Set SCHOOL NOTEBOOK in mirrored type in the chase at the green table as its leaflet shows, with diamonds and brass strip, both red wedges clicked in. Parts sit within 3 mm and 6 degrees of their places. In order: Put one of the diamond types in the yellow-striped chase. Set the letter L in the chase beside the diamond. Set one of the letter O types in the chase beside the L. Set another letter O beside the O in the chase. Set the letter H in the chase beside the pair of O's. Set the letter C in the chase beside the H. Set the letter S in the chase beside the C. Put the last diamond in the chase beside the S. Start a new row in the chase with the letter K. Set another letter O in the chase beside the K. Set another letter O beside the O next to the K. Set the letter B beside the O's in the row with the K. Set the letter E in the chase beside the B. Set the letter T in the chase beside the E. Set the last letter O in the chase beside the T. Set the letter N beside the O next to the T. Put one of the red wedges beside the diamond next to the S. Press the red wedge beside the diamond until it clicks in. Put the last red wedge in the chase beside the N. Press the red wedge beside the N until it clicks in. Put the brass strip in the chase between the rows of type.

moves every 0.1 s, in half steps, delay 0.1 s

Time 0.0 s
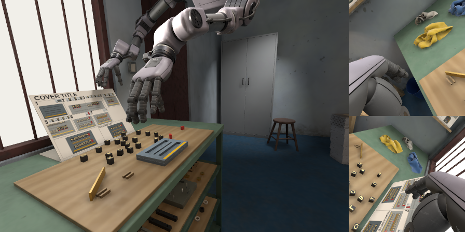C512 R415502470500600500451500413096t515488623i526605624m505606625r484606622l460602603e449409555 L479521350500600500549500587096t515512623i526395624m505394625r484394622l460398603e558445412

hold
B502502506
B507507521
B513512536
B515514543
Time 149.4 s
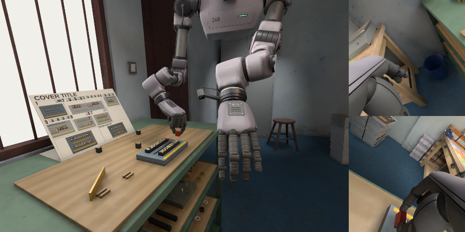C512 R497556414501600501580500440006t514530624i522559625m505544563r488543556l472540551e504495500 L524549335500600500525500597096t515512623i526395624m505394625r484394622l460398603e584473416

hold
R499500498498500501500
hold
R500502500
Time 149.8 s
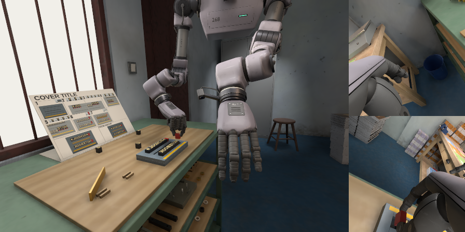C512 R497557413500600500577500437006t514530624i522559625m505544563r488543556l472540551e505495499 L524549335500600500525500597096t515512623i526395624m505394625r484394622l460398603e584473416

R502504499500506500500
R500506497500510500500
R502508499500508500500
R500510500
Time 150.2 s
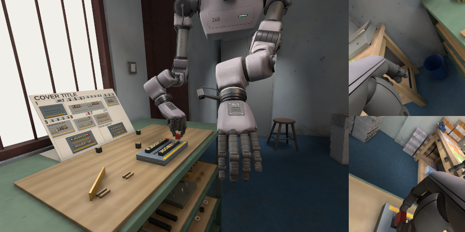C512 R497558413500600500575500434006t514530624i522559625m505544563r488543556l472540551e505495500 L524549335500600500525500597096t515512623i526395624m505394625r484394622l460398603e584473416

R499510498
R498510497
R499510498
R500510500
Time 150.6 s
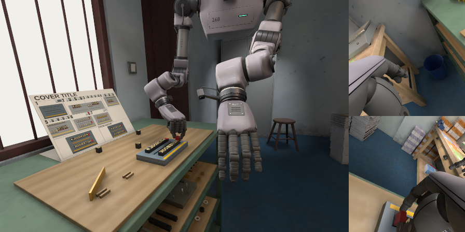C512 R497560412500600500574500433006t514530624i522559625m505544563r488543556l472540551e506495499 L524549335500600500525500597096t515512623i526395624m505394625r484394622l460398603e584473416

R500512500
R500512500t504512497m500501500
R500510500
R500508500
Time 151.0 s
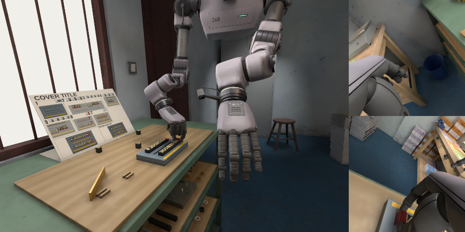C512 R497562412500600500574500433006t515531624i522560625m505545563r488543556l472540551e506496498 L524549335500600500525500597096t515512623i526395624m505394625r484394622l460398603e584473416

R500504500
hold
hold
R500502500t501506499i499494498
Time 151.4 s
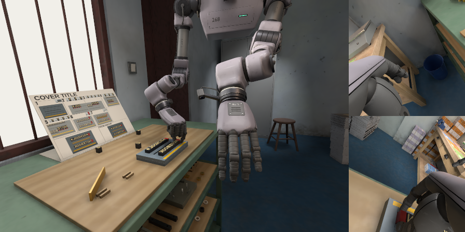C512 R497563412500600500574500433007t515530624i522560625m505545563r488543556l472540551e506496498 L524549335500600500525500597096t515512623i526395624m505394625r484394622l460398603e584473416

Rt499500500i500499500
Rt500499500i500501500
Ri500501500
Rt501500500i500502500
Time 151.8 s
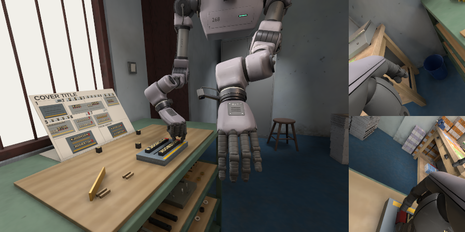C512 R497563412500600500574500433009t515529624i522560626m505545563r488543556l472540551e506496498 L524549335500600500525500597096t515512623i526395624m505394625r484394622l460398603e584473416

R498498501t501499500
R498488501t501495500i501506500m500500501
R498478501t500494500i501508500m500499505r500498504l500499504
R491476504t500496500i501506500m500499506r500497506l501498505
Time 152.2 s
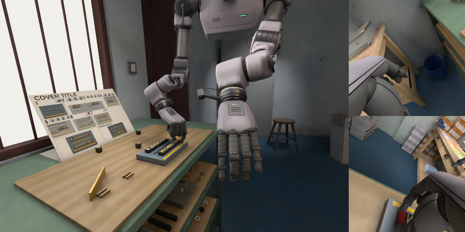C512 R497562412500600500574500433012t516527624i522563625m505545563r488543556l472540551e506496498 L524549335500600500525500597096t515512623i526395624m505394625r484394622l460398603e584473416

R481482512t499500500i500502500m500500506r500497507l501498506
R475492514m500500506r500499506l500499504
R477502513m500499505l500500503
R488508507
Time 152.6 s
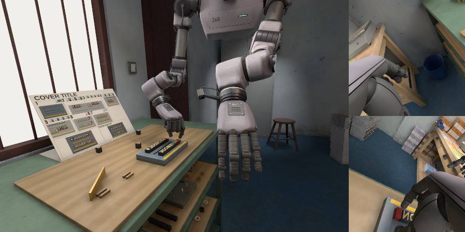C512 R493559414500600500574500433017t515524624i522569625m505545570r489540564l473537557e502495501 L524549335500600500525500597096t515512623i526395624m505394625r484394622l460398603e584473416

R495512504r500500501l500500501
R500516500m500500501
R500516500
R501516502i500502501
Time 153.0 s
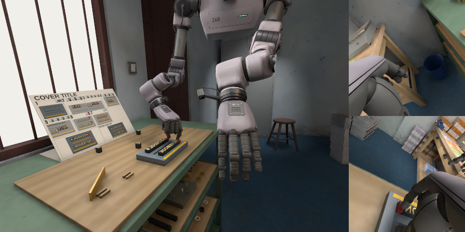C512 R492561415500600500574500433016t515524624i522567625m505543574r489540566l473538559e500494502 L524549335500600500525500597096t515512623i526395624m505394625r484394622l460398603e584473416

R500518503
R498516504i500505502
R496512505
R496500505i500507502
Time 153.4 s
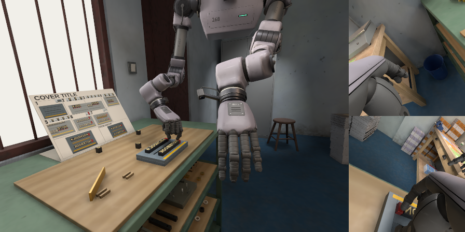C512 R492561415501600500574499433015t515524624i522565624m505544574r489540566l473538559e500494502 L524549335500600500525500597096t515512623i526395624m505394625r484394622l460398603e584473416

R498484504
R501462502i500505501
R502450499i500499500
R500468500i500497499
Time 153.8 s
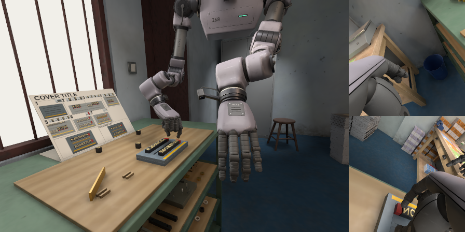C512 R492557415500600500574500433018t515524624i523572626m505544574r489540566l473538559e499494503 L524549335500600500525500597096t515512623i526395624m505394625r484394622l460398603e584473416

hold
R500500500
hold
B501499501
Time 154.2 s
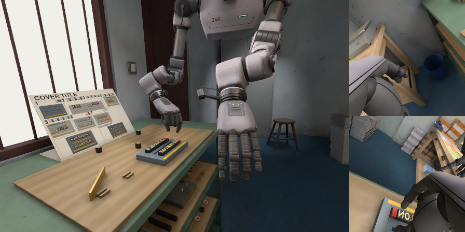C512 R492553415500600500574500433016t515524624i522569625m505544574r489540566l473538559e498493504 L524549335500600500525500597096t515512623i526395624m505394625r484394622l460398603e584473416

B506495508
B517486520
B529477534
B538470545
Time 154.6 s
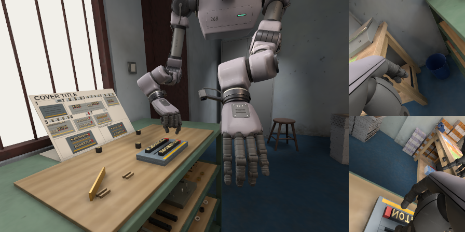C512 R490553409500600501577500436016t515524624i522568625m505544574r489540566l473538559e494493500 L526550330500600500521500598096t515512623i526395624m505394625r484394622l460398603e583473414

B543467551
B544466552
B541469548
B533474539
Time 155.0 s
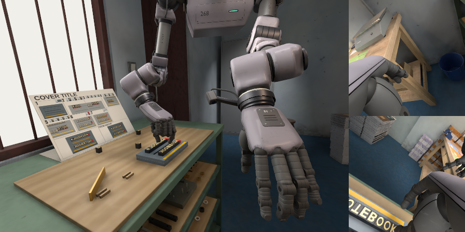C512 R484553381500600500586500448016t515524624i522569625m505544574r489540566l473538559e476494474 L531549309500600500505500600096t515512623i526395624m505394625r484394622l460398603e575473402

B522482527
B510492513
hold
hold
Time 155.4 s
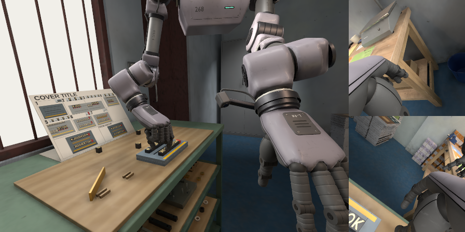C512 R483552369500600500589500455016t515524624i522569625m505544574r489540566l473538559e466493457 L535549300500600500499500600096t515512623i526395624m505394625r484394622l460398603e572473394

hold
hold
hold
hold
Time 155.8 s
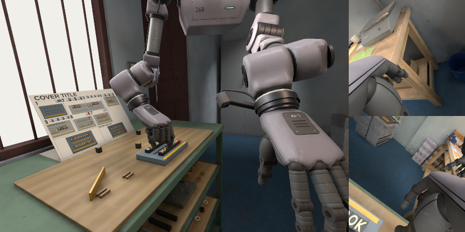C512 R483553370500600500589500454016t515524624i522569625m505544574r489540566l473538559e467493457 L535549301500600500499500600096t515512623i526395624m505394625r484394622l460398603e572473394

Rt500499500i500501500
Rt500493501i501509502m500500508
Rt500481502i502520503m500509529
Rt500471500i503530500m500536546
Rt500471498i503527497m500559540
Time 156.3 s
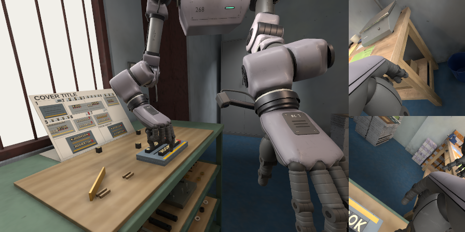C512 R483553370500600500589500454038t515512626i524584628m505547595r489540566l473538559e466493457 L535549301500600500499500600096t515512623i526395624m505394625r484394622l460398603e572473394

Rm500546521
Rm500527503
Rm500511499
Rm500507499
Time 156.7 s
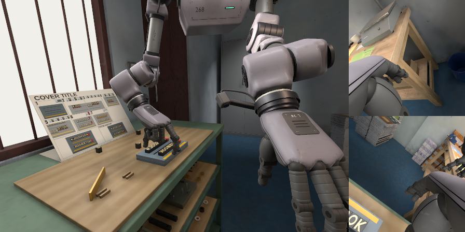C512 R483553370500600500589500454096t515489623i526603625m505601626r489540566l473538559e466493457 L535549301500600500499500600096t515512623i526395624m505394625r484394622l460398603e572473394

hold
hold
hold
R496500498500498500500t500504501i500499500m500499500
R489498496500496500500t500510501i500496500m500496500
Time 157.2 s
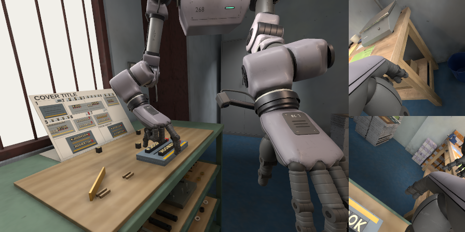C512 R483553370500600500589500454096t515488623i526604625m505606625r489540566l473538559e466493457 L535549301500600500499500600096t515512623i526395624m505394625r484394622l460398603e572473394

R477498490500492500500t500512501i499494500m500492500
R465498487500486500500t500512501i499494499m500490500
R457498483500482500500t500511500i500494498m500489500
R451500479500480500500t500511500i499494499m500489500
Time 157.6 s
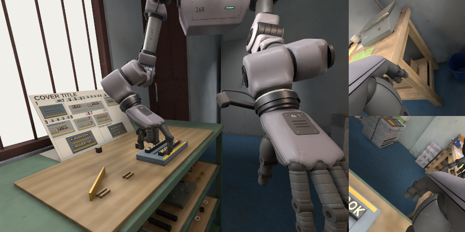C512 R477552367500600500592500462078t515502624i525594626m505597625r489540566l473538559e461492454 L535549301500600500499500600096t515512623i526395624m505394625r484394622l460398603e572473394

R449500479500478500500t500511500i499492500m500489500
R450500480500480500500t500511500i499490500m500489500
R450500480500480500500t500511500i499489500m500489500
R451498479500480500500t500509500i499490500m500489500
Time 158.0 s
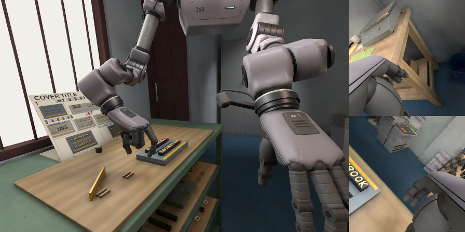C512 R466552363500600500597500477052t515516624i524583625m505582625r489540566l473538559e452489444 L535549301500600500499500600096t515512623i526395624m505394625r484394622l460398603e572473394

R449498479500480500500t500509500i499490500m500489500
R449500479500480500500t500509500i499489500m500489500
R450500480500480500500t500502500i499489500m500495500
R450500480501478502500t500503500i500495500m500495500
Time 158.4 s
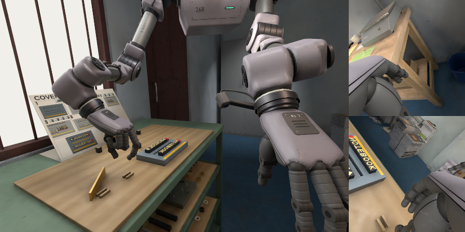C512 R455552358500600500600500492028t515527624i523570625m505569625r489540566l473538559e447486434 L535549301500600500499500600096t515512623i526395624m505394625r484394622l460398603e572473394

R449504479500478503500t500499500i500499500m500499500
R451508479498480501500t501505499i500499499m500497499r500500499
R456520481500482500500t500501500i500498500m500499500r500500501
R462532483501484502500t500501500i500499500r500500501
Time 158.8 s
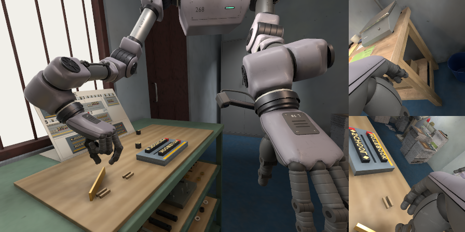C512 R444554354500600499600500508022t515529624i522566625m505566625r489540565l473538559e446483422 L535549301500600500499500600096t515512623i526395624m505394625r484394622l460398603e572473394

R476534488501490502500t500505499i500498500m500498500r500500499l500500499
R488526494t500501500i500499500m500499500r500501500l500500501
R496514498500498500500t500502500i500499500m500499500l500500501
R500504500t500498500r500500501
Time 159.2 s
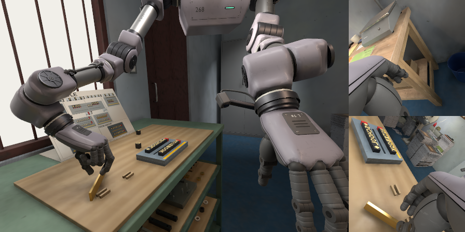C512 R439560352501600500599499514018t515531624i522564625m505564625r489540566l473538559e449479409 L535549301500600500499500600096t515512623i526395624m505394625r484394622l460398603e572473394

Rt500499500
R498502501500500503500
hold
hold
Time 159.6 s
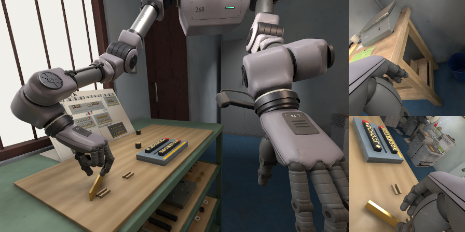C512 R439560352500600500599500515019t515530624i522564625m505564625r489540566l473538560e449479408 L535549301500600500499500600096t515512623i526395624m505394625r484394622l460398603e572473394

R500510503
R498522504502500499500
R500524503
R500520500i500499500m500499500
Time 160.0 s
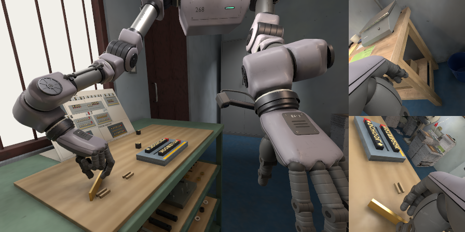C512 R439563352500600501599499515019t515530624i522564625m505564625r489540566l473538560e450478406 L535549301500600500499500600096t515512623i526395624m505394625r484394622l460398603e572473394

R501516502i500501500m500499500
R502510499t501506499i500497499m500497499r500500499l500500499
Rt500500501i500499500m500499500
Rt500502500i500497500m500496500
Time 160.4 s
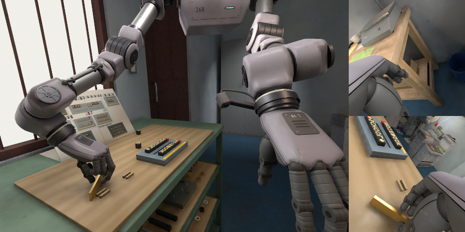C512 R439566352500600500599500515015t515532624i522563625m505562625r489540566l473538559e452476402 L535549301500600500499500600096t515512623i526395624m505394625r484394622l460398603e572473394

Rt500502501i500497501m500496501
Rt500504500i500496500m500496500l500500501
Rt500504500i500495500m500495500
Rt500505500i500495500m500495500
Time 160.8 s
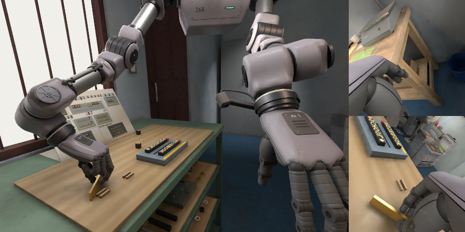C512 R439566352500600500599500515009t515535624i522559625m505558625r489540566l473538559e452476402 L535549301500600500499500600096t515512623i526395624m505394625r484394622l460398603e572473394

Rt500504500i500495500m500495500
Rt500501500i500495500m500499500
Rt500506498i500497499m500497498l500500499
Rt501517494i499493497m500492496r500500498l500500498
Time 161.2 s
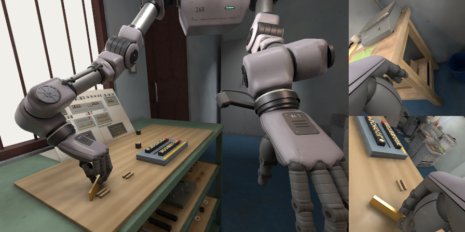C512 R439566352500600501599500515003t515536625i521554626m505555626r489540566l473538560e452476402 L535549301500600500499500600096t515512623i526395624m505394625r484394622l460398603e572473394

Rt503527488i499489494m500488493r500500497l500500497
R500498500t504528487i499487494m500486493r500500497
R500486500i499486494r500500497l500500498
R500470500t504526488m500486493r500500497l500500498
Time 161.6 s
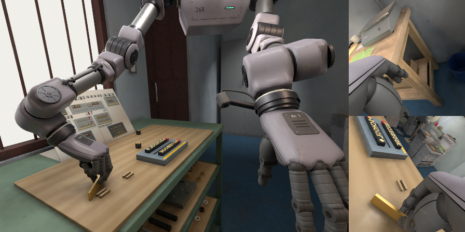C512 R439566352500600501599500515000t515539624i521555625m505554625r489540563l473538557e452476402 L535549301500600500499500600096t515512623i526395624m505394625r484394622l460398603e572473394

R501452502500502500500l500500498
R507442510500504500500r500501497l500500498
R525450529500512500500
R545466553502520499500r500501497l500501498
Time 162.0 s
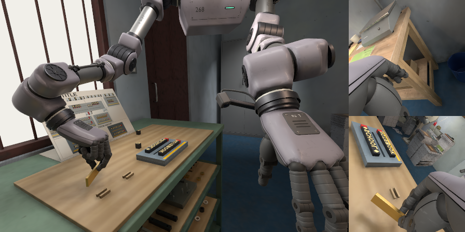C512 R440555354499600500599501513000t515539624i521555625m505554625r488541559l473538554e447480414 L535549301500600500499500600096t515512623i526395624m505394625r484394622l460398603e572473394

R568484576503528498500
R579496588503534498500
R588500596502538496500r500501499l500501498
R588502599500538497500
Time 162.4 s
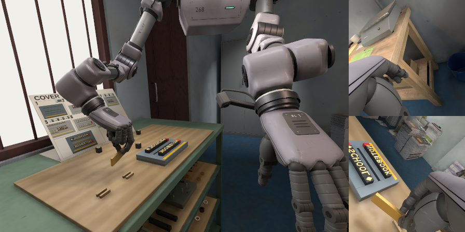C512 R456552371499600502600501490000t515539624i521555625m505554625r488541557l473539553e442484441 L535549301500600500499500600096t515512623i526395624m505394625r484394622l460398603e572473394

R585504596502538499500
R584504592502536496500
R578510586502534496500
R565514576502530499500
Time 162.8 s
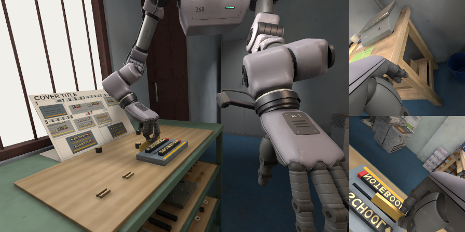C512 R474553392501600504593500463000t515539624i521555625m505554625r488542556l472539551e447483470 L535549301500600500499500600096t515512623i526395624m505394625r484394622l460398603e572473394

R543514547502518499500
R523512523500508500500
R508506507500504500500
hold
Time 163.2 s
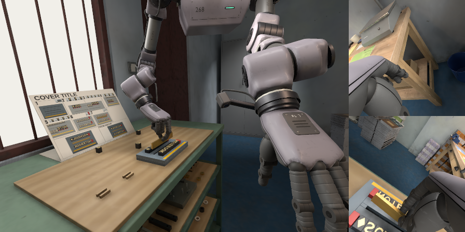C512 R483556401502600504588500452000t515539624i521555625m505554625r488542556l472539551e459482485 L535549301500600500499500600096t515512623i526395624m505394625r484394622l460398603e572473394

hold
hold
R497504500495490494500
R496510501493482488500
R493512500496488491500
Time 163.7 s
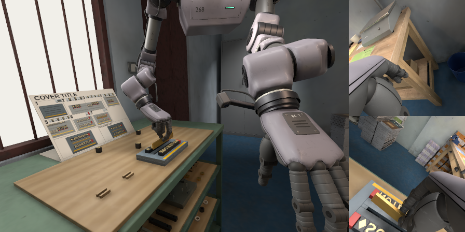C512 R483556401504600503589498454000t515539624i521555625m505554625r488542556l472539551e458482484 L535549301500600500499500600096t515512623i526395624m505394625r484394622l460398603e572473394

R497510500498496497500
R502510499
R502510499
R500506500
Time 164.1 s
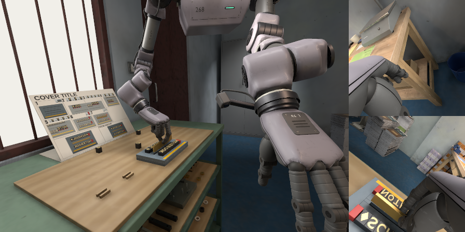C512 R482559401508600501591493459000t515539624i521555625m505554625r488542556l472539551e455482482 L535549301500600500499500600096t515512623i526395624m505394625r484394622l460398603e572473394

hold
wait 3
R500500500
R500502500
R499504498
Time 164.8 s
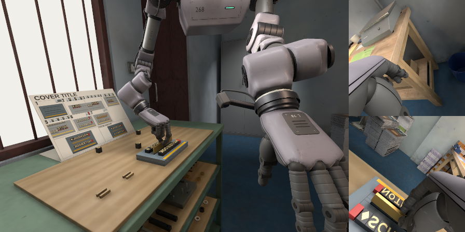C512 R482560401508600501591493459000t515539624i521555625m505554625r488542556l472539551e456482482 L535549301500600500499500600096t515512623i526395624m505394625r484394622l460398603e572473394

R499504498
R499504498
R498504497
R499504498498500501500
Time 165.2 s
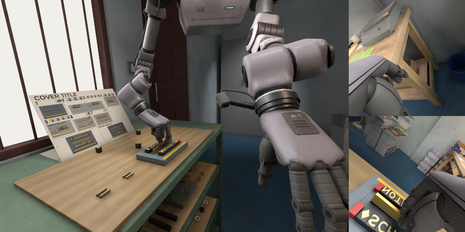C512 R482561401508600501591493459000t515539624i521555625m505554625r488542556l472539551e456483482 L535549301500600500499500600096t515512623i526395624m505394625r484394622l460398603e572473394

R500504500495500504500t503525489i499484493r500501500l500501500
R501504502495500504500
R501504502497500502500
hold
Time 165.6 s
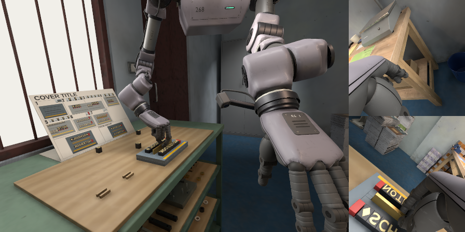C512 R482562401506600499591494459000t515539624i521555625m505553625r488543556l472540551e457483482 L535549301500600500499500600096t515512623i526395624m505394625r484394622l460398603e572473394

R500500500
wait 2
R500500500t501513495i499492497m500493497
Rt500501500i500499500m500499500
Rt500499500i500501500m500501500
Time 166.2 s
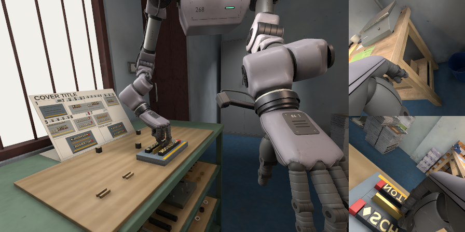C512 R482562401506600498591494459000t515539624i521555625m505553625r488543556l472540551e458483483 L535549301500600500499500600096t515512623i526395624m505394625r484394622l460398603e572473394

hold
Rt500500499i500501499m500501499
Ri500501500m500502500
Rt500496499i500505500m500506500
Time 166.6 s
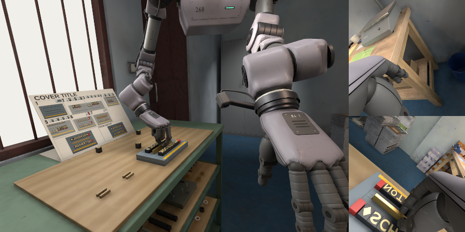C512 R482562401506600498591494459004t515536624i521556625m505554625r488543556l472540551e458483483 L535549301500600500499500600096t515512623i526395624m505394625r484394622l460398603e572473394

Rt500496500i500504500m500506500
Rt500496500m500507501
Rt500496501
R500496500t500495501m500506502
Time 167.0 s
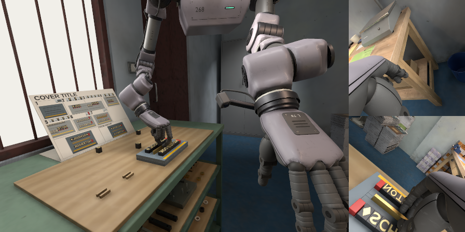C512 R482562401506600498591494459008t515535623i522560625m505557624r488543556l472540551e458483483 L535549301500600500499500600096t515512623i526395624m505394625r484394622l460398603e572473394

R500488500m500506502
R500470500500498500500m500505502
R498444497498496501500m500502501
R497426492500492503500t500496500i500505500m500504500r500498504l500498504
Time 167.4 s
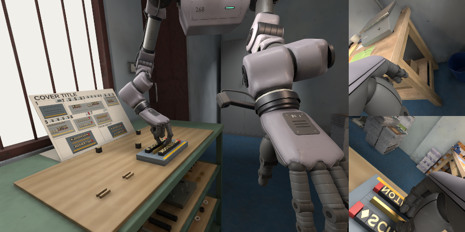C512 R482559401506600498591494460015t515531624i522560625m505563626r488543556l472540551e456482483 L535549301500600500499500600096t515512623i526395624m505394625r484394622l460398603e572473394

R494420489501488502500t500493500i501509500m500506499r500497506l500499504
R494424485501486502500t500491500i501511500m500509499r500497507l500499505
R492432486502484503500t500490500i501511500m500510500r500499505l500499504
R494438485502482503500t500489500i501511500m500511500r500500504l500499504
